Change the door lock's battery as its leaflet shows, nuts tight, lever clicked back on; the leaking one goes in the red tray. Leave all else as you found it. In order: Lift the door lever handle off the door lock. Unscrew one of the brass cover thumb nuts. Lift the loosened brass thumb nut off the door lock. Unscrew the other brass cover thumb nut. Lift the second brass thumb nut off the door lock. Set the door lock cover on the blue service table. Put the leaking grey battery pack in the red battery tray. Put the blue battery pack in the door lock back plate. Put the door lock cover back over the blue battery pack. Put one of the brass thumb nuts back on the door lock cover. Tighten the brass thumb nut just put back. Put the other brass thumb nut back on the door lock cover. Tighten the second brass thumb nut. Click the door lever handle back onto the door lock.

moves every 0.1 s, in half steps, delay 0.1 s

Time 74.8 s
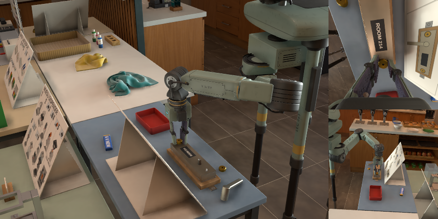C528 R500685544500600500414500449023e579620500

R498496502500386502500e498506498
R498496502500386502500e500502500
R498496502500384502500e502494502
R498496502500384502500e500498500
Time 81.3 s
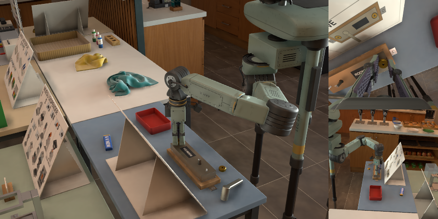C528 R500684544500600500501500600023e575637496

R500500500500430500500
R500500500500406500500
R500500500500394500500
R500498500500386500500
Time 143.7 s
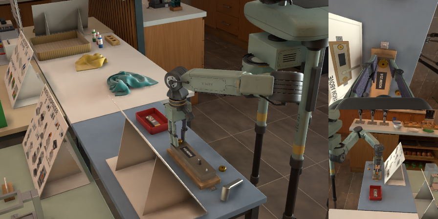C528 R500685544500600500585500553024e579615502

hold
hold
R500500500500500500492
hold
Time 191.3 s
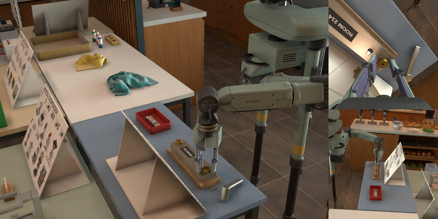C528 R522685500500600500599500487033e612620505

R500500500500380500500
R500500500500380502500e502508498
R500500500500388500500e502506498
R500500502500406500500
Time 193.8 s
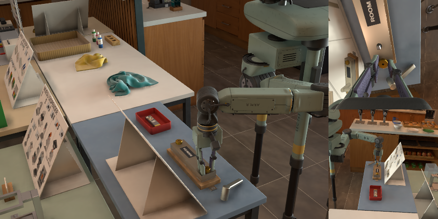C528 R522685501500600500600500502023e612630503

R500500500500620498500
R500500500500620498500
R500500500500620498500e495536491
R500500500500620500500
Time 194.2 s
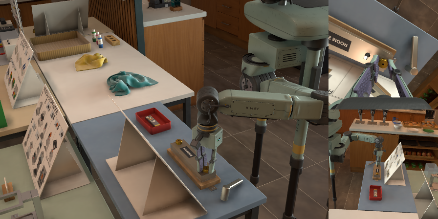C528 R522685500500600500566500425023e611637501

R500500500500620500500e500494502
R500500500500620500500
R500500500500622500500
R500500500500620498500e498496500
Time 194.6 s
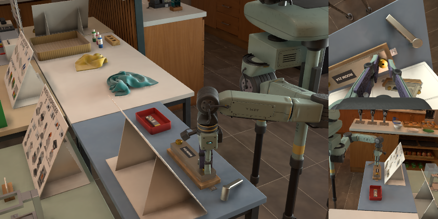C528 R522685500500600500484500401023e611638501

R500500502500620498500e500484502
R500500500500618500500
R500500500500622500500e498512498
R500500500500622498500e500494500
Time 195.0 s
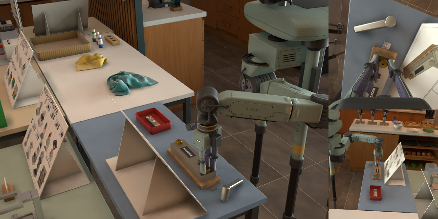C528 R522685500500600500414500449023e611638501

R500500500500618498500
R500500500500618498500
R500500500500620498500e500494500
R502500500500622498500e501480504
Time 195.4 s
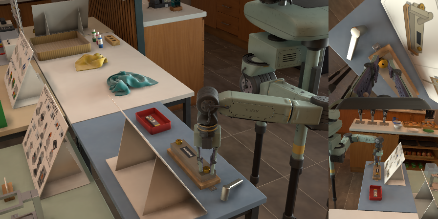C528 R522685501500600500406500534023e611638501

R502500500500610500500
R500500500500596500500
R500500500500564498500
R500500500500532500500
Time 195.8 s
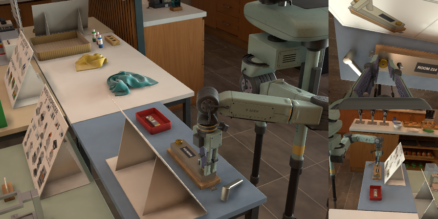C528 R522685501500600500454500589023e611639500

hold
hold
R500500500500500500510
hold
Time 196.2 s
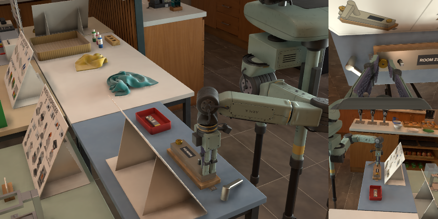C528 R522685501500600500461500592023e611640500

hold
hold
R500500500500492500500
R500500500500462500500
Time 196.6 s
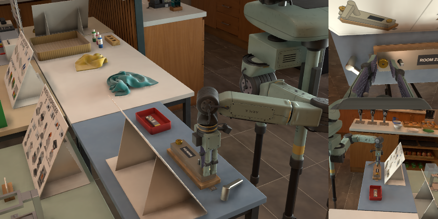C528 R522685501500600500461500592033e611639500

R500500500500426500500
R500500500500400500500
R500500500500386500500
R502500500500382500500
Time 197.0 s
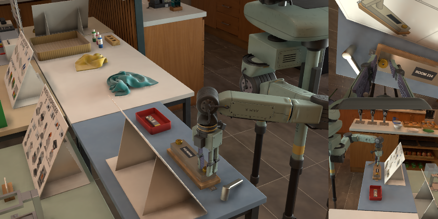C528 R521685501500600500418500557033e611635501

R500500500500378500500
R500498500500380500500
R500498500500378500500
R500500500500380500500
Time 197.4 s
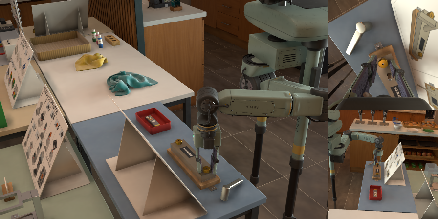C528 R522685501500600500404500472033e612628503

R500500500498382502500
R500500500500382502500
R500500500500382500500e501478506
R500500498500380500500e500490502
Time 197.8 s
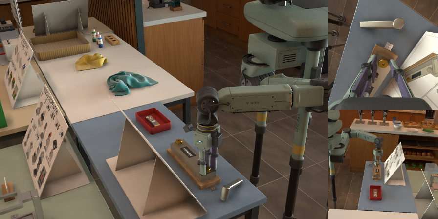C528 R522685501500600500460500408033e612622505

R500500500500380500500
R500500500500380502500e502502500
R500498500500384500500e502502500
R500500500500382500500e500506498
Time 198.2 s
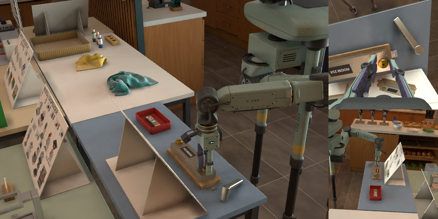C528 R522685501500600500544500410033e612621505

R500500500500378500500e500500500
R500500500500380500500e502504498
R502500500500380500500e500504498
R500500500500380500500e500496502
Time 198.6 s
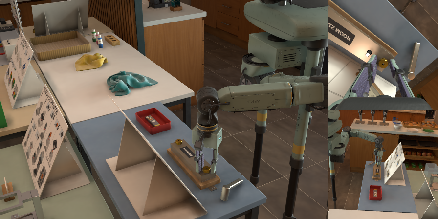C528 R522685500500600500597500477033e612621505

R500500500500382500500e500506498
R500500500500378500500
R500500500500384500500e499476508
R500500500498398500500e499482506
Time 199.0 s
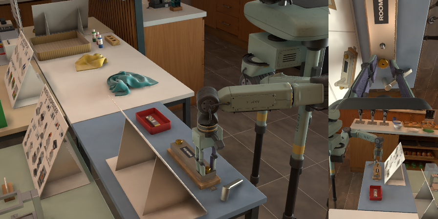C528 R522685500500600500580500560033e612619506

R500500500498418500500e500506498
R500500500500452500500
hold
hold
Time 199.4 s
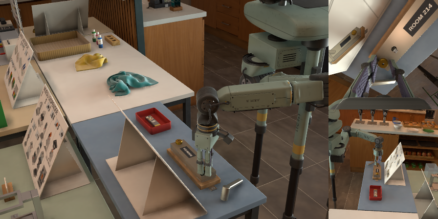C528 R522685500500600500542500591033e612619506

hold
R500502500500500500483
hold
hold
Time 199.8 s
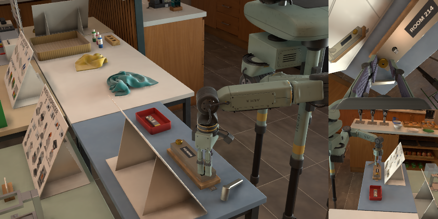C528 R522685500500600500542500591026e612619506

hold
hold
hold
R500498500500508500492
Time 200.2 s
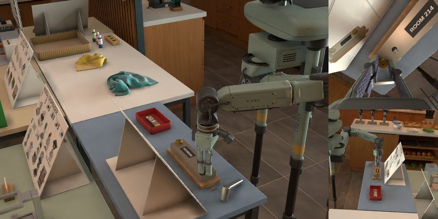C528 R522685501500600500542500591023e612619506

R500498500500538500500
R500498500500574500500e501530490
R500498500500600500500
R500498500500612500500
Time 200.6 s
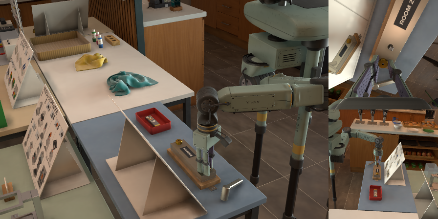C528 R522685500500600499578500562023e612624504

R500500500500620500500
R500500500500620500500
R500500502500618498500
R500500502500618498500e493538489
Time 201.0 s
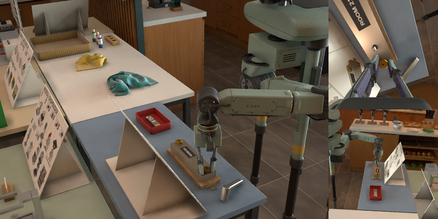C528 R522685500500600499598500481023e612631502

R500500502500620498500
R500500502502620498500
R500500502502620498500
R500500502500620498500e500498500
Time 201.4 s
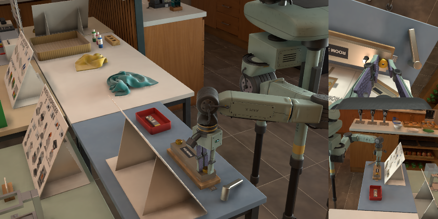C528 R522685500500600500548500412023e611638501

R502500502500622500500e502492502
R502500502500620500500
R502500500500620498500e500502500
R502500500500622498500e500488502
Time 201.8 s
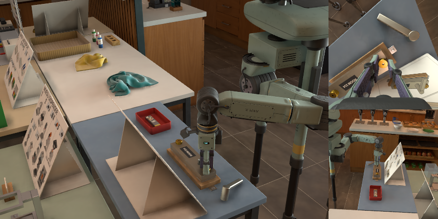C528 R521685500500600500463499407023e611638501

R502500500500620498500
R502500500500618498500
R502500500500618498500e500490502
R500500500500622498500
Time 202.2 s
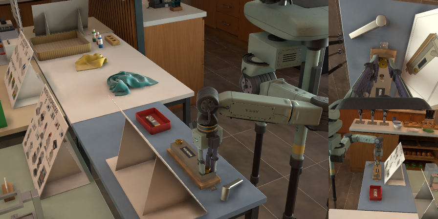C528 R522685500500600500405500467023e611637501

R502500500500624498500
R502500498500622500500e500502500
R502500500500624500500e503484504
R500500500500618500500
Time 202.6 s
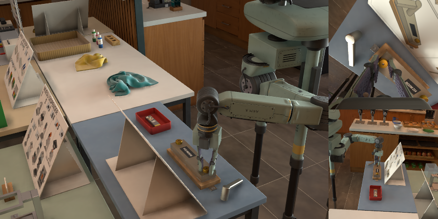C528 R522685501499600500415500552024e611637501

R500500500500606498500
R500500500500584498500
R500500498498552500500
R500500500500520500500
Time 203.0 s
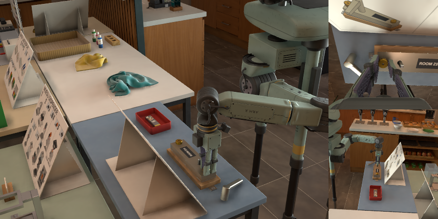C528 R522685501500600500459500591023e611640500

hold
hold
R500500500500510500500
R500500500500518500500
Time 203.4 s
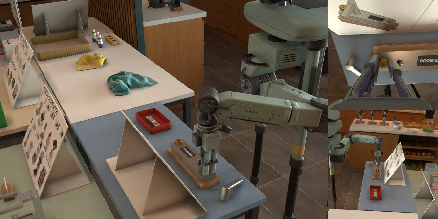C528 R522685501500600500462500593023e611640500

R500500500500518500500
R500500500500516500500
R500500500500510500500
hold
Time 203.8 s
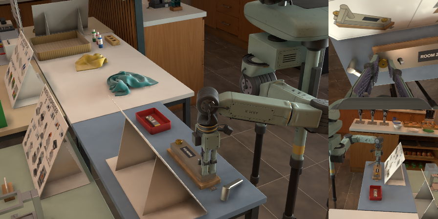C528 R522685501500600500472500596023e611641500

hold
R500500500500500500515
hold
hold
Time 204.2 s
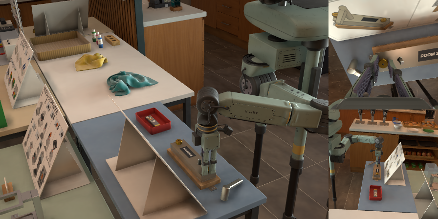C528 R522685501500600500473500596029e611641500

hold
hold
hold
R500490500
R500472498
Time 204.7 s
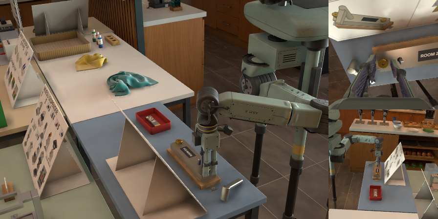C528 R522685501500600500473500596038e611640500

R512454487497488506500
R530444468494466515500
R547456448489448525500
R555478437482438528500
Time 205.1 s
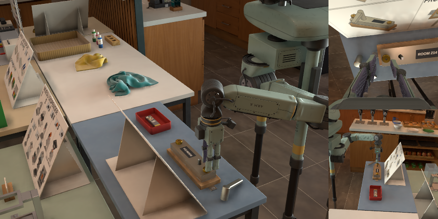C528 R526676496493600496458501591038e620638505

R554504439481440526500
R547520448483448522500
R533530464488464515500
R516532482493482505500
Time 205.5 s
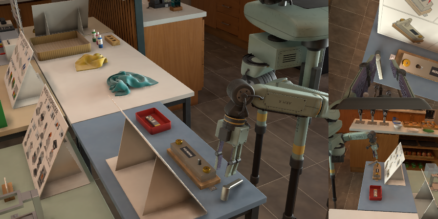C528 R536677484480596478425500566038e635643513

R505524495496494501500
R500510500498498500500
hold
hold
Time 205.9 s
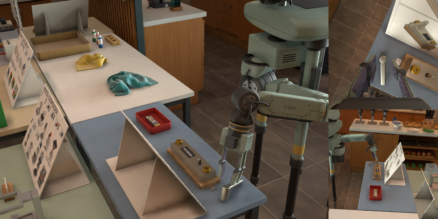C528 R537681483480595475422500562038e636645514

hold
hold
R497516496500500500504
R493534493
R491546489
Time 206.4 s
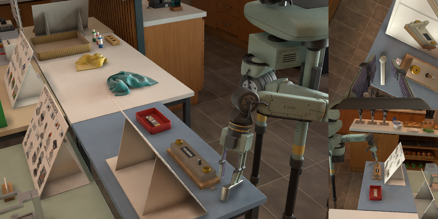C528 R537683482481595475422500562042e635646513

R491544489
R493536491
R495528493
R497514496
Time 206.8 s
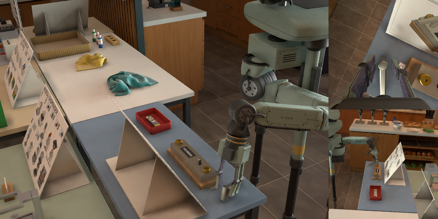C528 R535692480481595475422500562042e634650512

hold
R500500500
hold
R500500500500500500473
hold
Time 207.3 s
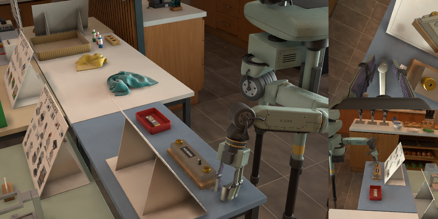C528 R535693480481595475422500562042e634650512

hold
hold
hold
hold
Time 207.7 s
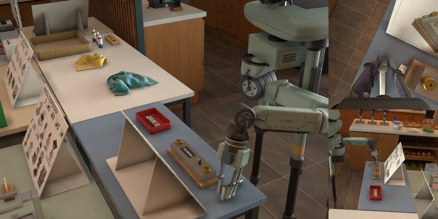C528 R535693480481595475422500562023e634650512

hold
hold
R500496500500500500490
R500482500
